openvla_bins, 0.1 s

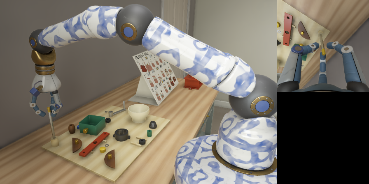R -321 71 735, -8 92 39, -87 -26 41, 25, tips 0 -20 146, 18 10 146, -17 10 146. Base. Camera 475, -2 -94 -35

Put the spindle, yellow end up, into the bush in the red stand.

128 128 128 128 128 128 39 128 130 128 126 127 128 130 127 128 128 128 128
